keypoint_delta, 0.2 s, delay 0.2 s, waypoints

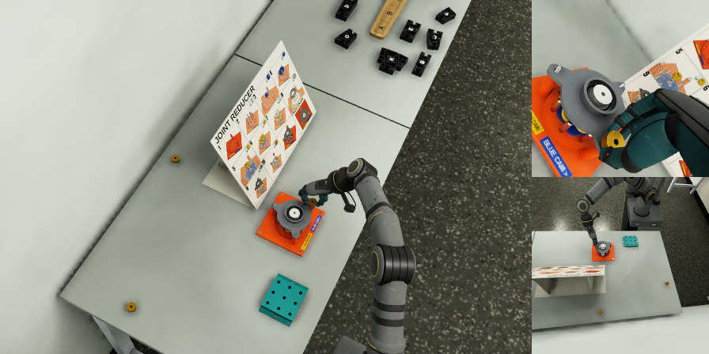R 202 1516 806, -1 100 -1, -98 -1 21, 18, tips 13 23 105, 18 53 106, 3 55 105. Base. Camera 1598, 4 86 51, 100 -4 0

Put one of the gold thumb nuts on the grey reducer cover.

R498500500485500495524501512t502507498i500494498m500499500 B500501500
